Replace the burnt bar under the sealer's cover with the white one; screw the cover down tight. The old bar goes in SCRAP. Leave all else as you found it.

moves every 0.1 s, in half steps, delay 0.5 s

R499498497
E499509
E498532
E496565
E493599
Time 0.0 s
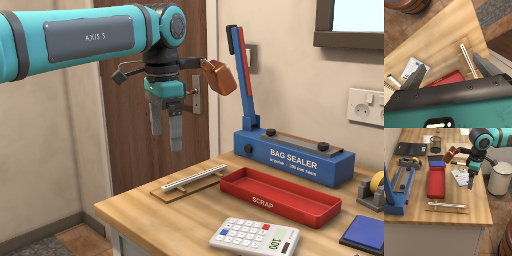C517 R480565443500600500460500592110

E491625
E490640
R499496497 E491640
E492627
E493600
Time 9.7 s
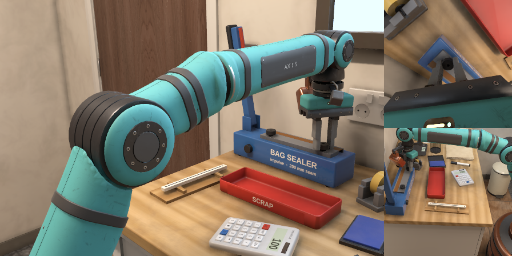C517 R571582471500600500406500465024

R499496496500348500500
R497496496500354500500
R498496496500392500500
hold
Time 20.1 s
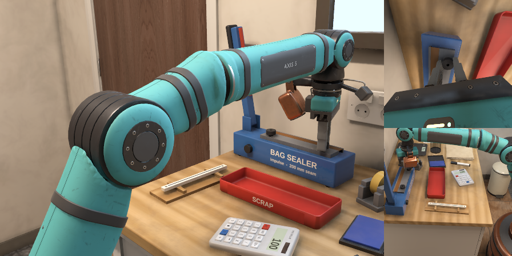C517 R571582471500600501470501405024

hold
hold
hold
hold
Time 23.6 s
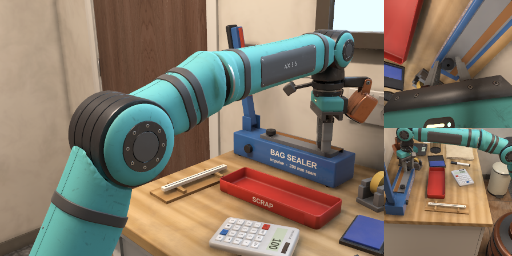C517 R571582471500600500525500597035

R500496496500360500500
R499496496500360500500
R499498497500360500500
R499498497500358500500
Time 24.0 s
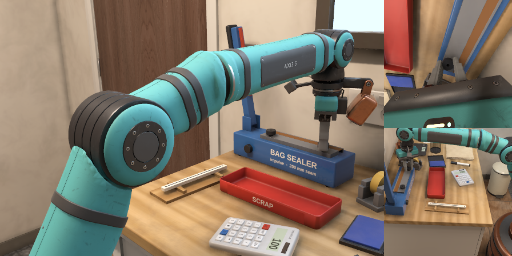C517 R571582471500600500515500599024

R500496497500358500500
R498496497500358500500
R498496496500360500500
R499496496500360500500
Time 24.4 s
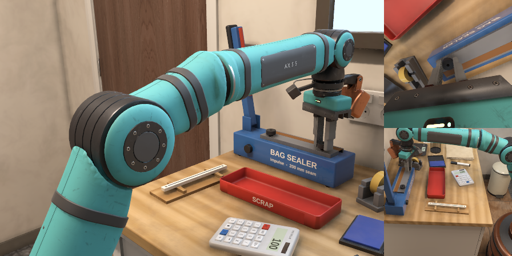C517 R571582471500600500443500582024

R498498496500358500500
R498496498500358500500
R499496498500358500500
R499498497500358500500
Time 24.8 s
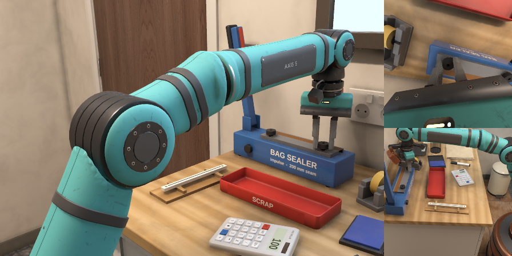C517 R571582471500600500400500509024

R498498496500358500500
R497498497500360500500
R498496496500360500500
R497496497500360500500
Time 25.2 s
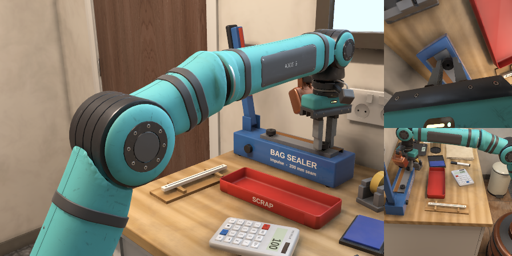C517 R571582471500600500423500437024

R498496496500366500500
R498496496500402500500
R497498497500442500500
R497498497
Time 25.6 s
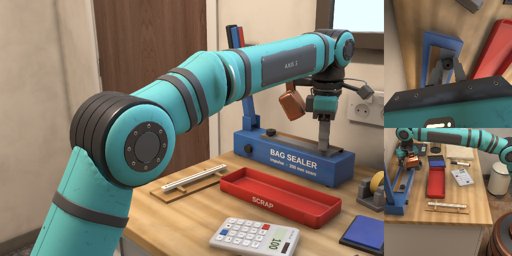C517 R571582471500600500479500402024

hold
hold
hold
R499496497
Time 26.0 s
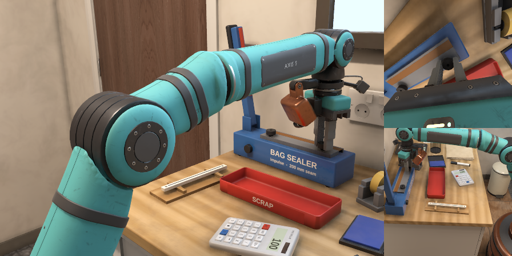C517 R571581471500600500544500410024

hold
hold
hold
R498498496503544499511
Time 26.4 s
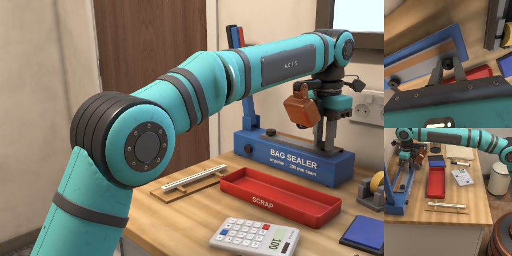C517 R571581471500600499550499413024

R498498496503586499500
R497498496502622501500
R499496497500636500500
R500498498500640500500
R500496498500640500500
R499496496502640500500
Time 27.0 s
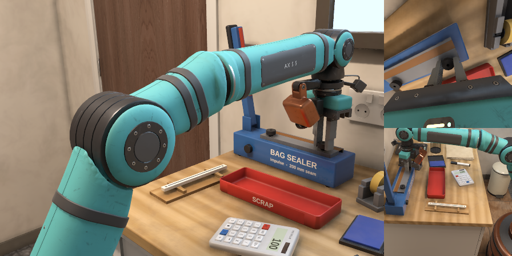C517 R571582471500600500534500406035

R498496496502640499500
R498496497500642500500
R499496499500642500500
R498498499500642500500
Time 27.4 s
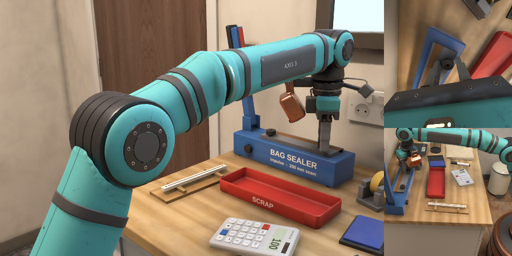C517 R571582471500600500461500408035

R499498497500640500500
R498496498500640500500
R498496496502640500500
R500496498502642498500
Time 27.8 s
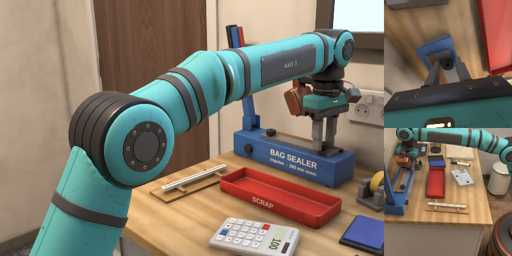C517 R571581471500600500408500462035

R499498496499642498500
R499496498500642500500
R499498499500640500500
R500496497500640500500
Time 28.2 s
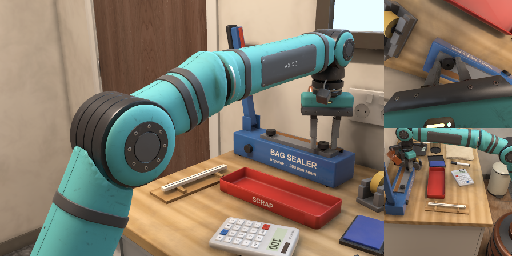C517 R571582471500600500407500537035

R499496497500640500500
R499496498500642500500
R498498498500628500465
R497498496500556500500
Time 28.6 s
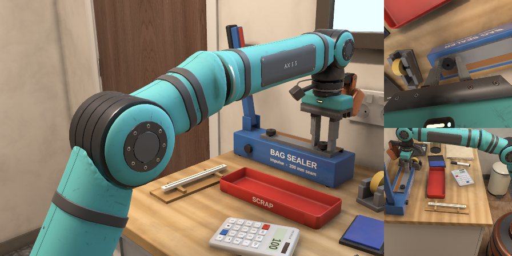C517 R571582471500600500468500595035

R499496496500472500500
R498496496500406500500
R498496496500374500500
R499496496500362500500
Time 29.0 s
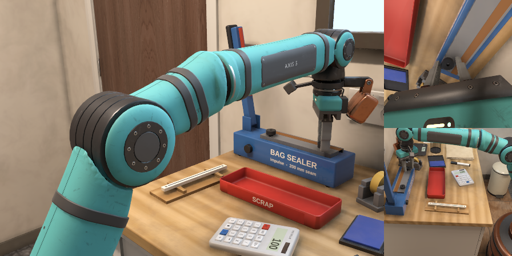C517 R571582471500600500540500592025

R498496496500360500500
R498496498500358500500
R499496497500358500500
R499496497500358500500
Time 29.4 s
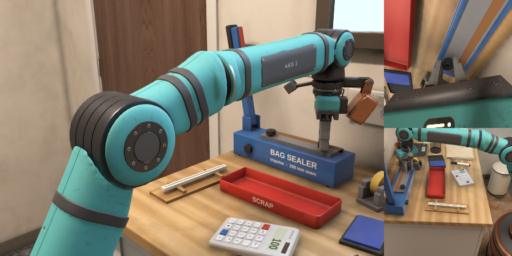C517 R571581471500600500497500600024

R498496496500360500500
R498496497500360500500
R498496496500360500500
R499496496500358500500
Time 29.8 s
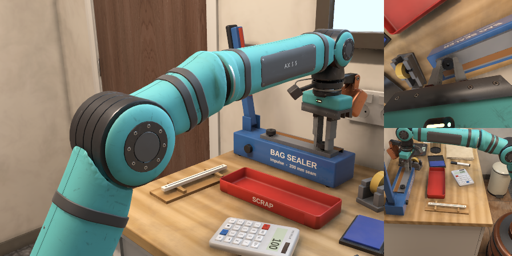C517 R571581471500600500428500569024

R498496496500358500500
R498496496500358500500
R499496498500358500500
R499496497499360502500
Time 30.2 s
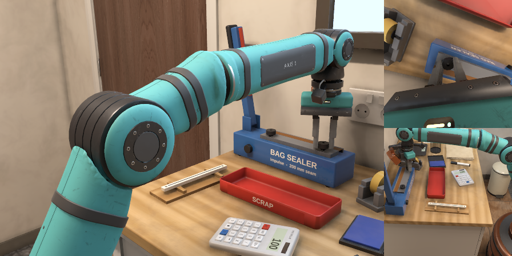C517 R571581471500600500400500509024

R498496496499360502500
R499496496500360500500
R498496496500358500500
R499496496500358500500
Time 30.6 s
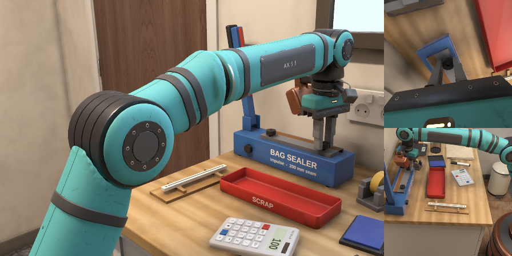C517 R571581471500600500429501429024

R498496496498366500500
R498496496498402500500
R499496498498442499500
hold
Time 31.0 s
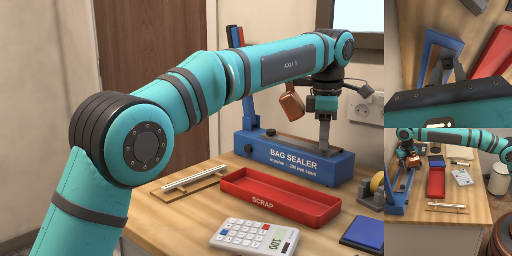C517 R571581471500600501488501401024

hold
hold
hold
R499498497500544500511
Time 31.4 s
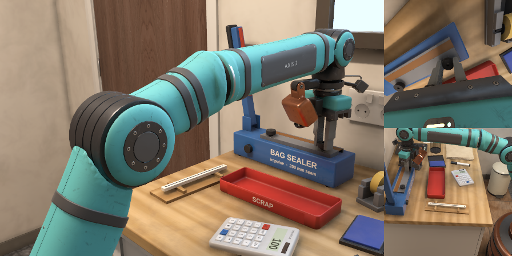C517 R571581471500600500548500412024

R499498497500586500500
R499498497500622500500
R499496496500634500500
R499496496500640500500
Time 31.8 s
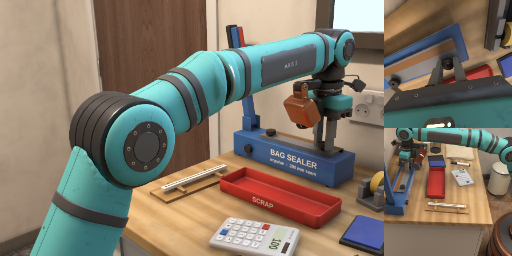C517 R571581471500600500549500413024

R498496496500640500500
R500496498500642500500
R499498498500642500500
R499498498500642500500
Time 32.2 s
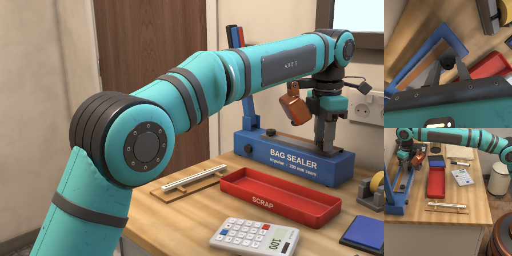C517 R571581471500600500498500400035

R499498496500640500500
R498496496500640500500
R499496497501640498500
R498496498500642498500
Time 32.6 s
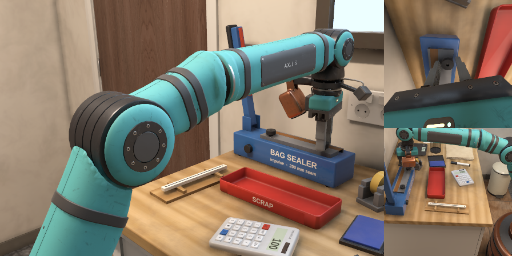C517 R571581471500600500429500430035

R498496498500642500500
R497496496502642500500
R499498496502640499500
R498498497502640499500
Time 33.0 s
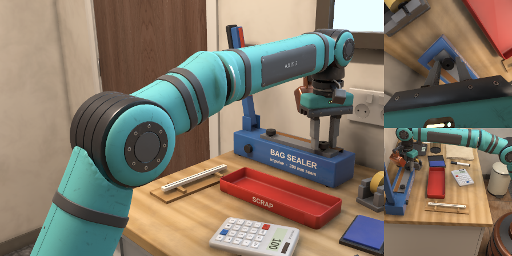C517 R571581471500600500400500499035

R499496499500640500500
R501496498500642500500
R501496498500642500500
R499498498500642500500
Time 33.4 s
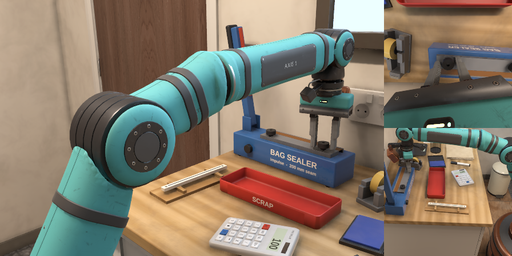C517 R571581471500600500435500576035

R498496498500626500465
R498496498500554500500
R499496496500472500500
R498496496500406500500
